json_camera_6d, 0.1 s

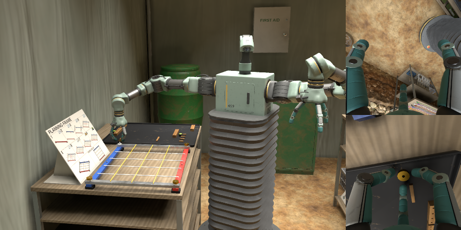R -331 148 2248, 2 96 26, -66 -19 73, 39, tips 0 -27 146, 24 14 146, -24 14 146. L 568 34 1453, 2 97 26, -86 -11 49, 142, tips 0 82 147, 71 -41 147, -71 -41 147. Base. Camera 743, -2 -97 -26
{"right": {"position": [-0.331, 0.148, 2.248], "rotation": [-0.752, 0.185, -0.633, -0.659, -0.187, 0.729], "gripper": 0.039, "thumb": [0.000, -0.027, 0.146], "index": [0.024, 0.014, 0.146], "middle": [-0.024, 0.014, 0.146]}, "left": {"position": [0.568, 0.034, 1.453], "rotation": [-0.505, 0.232, -0.831, -0.863, -0.114, 0.492], "gripper": 0.142, "thumb": [0.000, 0.082, 0.147], "index": [0.071, -0.041, 0.147], "middle": [-0.071, -0.041, 0.147]}, "base": [0.000, 0.000, 0.000]}

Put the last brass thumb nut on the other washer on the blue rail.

{"right": {"position": [-0.331, 0.158, 2.250], "rotation": [-0.752, 0.184, -0.633, -0.659, -0.187, 0.728], "gripper": 0.039, "thumb": [0.000, -0.027, 0.146], "index": [0.024, 0.014, 0.146], "middle": [-0.024, 0.014, 0.146]}, "left": {"position": [0.568, 0.034, 1.453], "rotation": [-0.505, 0.232, -0.831, -0.863, -0.114, 0.492], "gripper": 0.142, "thumb": [0.000, 0.082, 0.147], "index": [0.071, -0.041, 0.147], "middle": [-0.071, -0.041, 0.147]}, "base": [0.000, 0.000, 0.000]}
